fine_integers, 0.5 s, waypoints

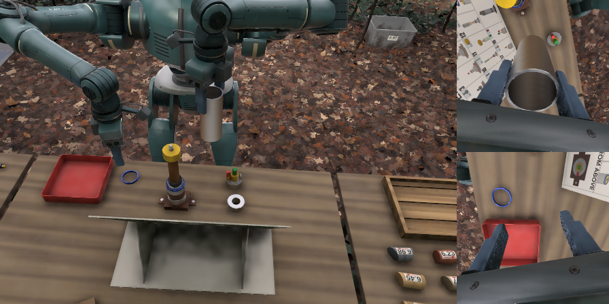R 451 -132 979, 0 1 -100, 96 26 1, 67. L 431 106 1145, -1 0 -100, -85 53 0, 53. Base. Camera 1048 154 1633, -69 0 -73, -4 100 4
45054,-13176,97929,19042,24980,118,6733,43081,10577,114500,15131,-27464,-20,5295,0,0,0

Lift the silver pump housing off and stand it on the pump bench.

45041,-291,104373,19039,24998,157,6733,39759,26966,113739,15119,-27459,-109,4331,-8,-10,0
